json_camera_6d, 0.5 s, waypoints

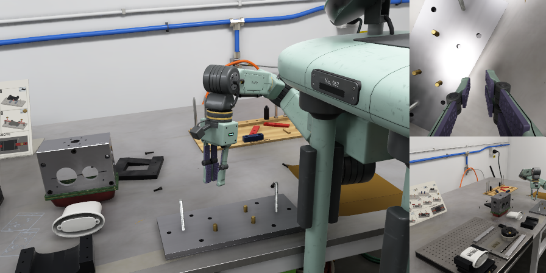R 28 102 939, -5 97 25, -68 -22 70, 24. Base. Camera 516, -6 -94 -35
{"arm": {"position": [0.028, 0.102, 0.939], "rotation": [-0.733, 0.138, -0.666, -0.678, -0.215, 0.703], "gripper": 0.024}, "base": [0.000, 0.000, 0.000]}

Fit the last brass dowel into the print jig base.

{"arm": {"position": [0.044, 0.026, 1.106], "rotation": [-0.939, 0.041, -0.342, -0.337, -0.312, 0.888], "gripper": 0.024}, "base": [0.000, 0.000, 0.000]}
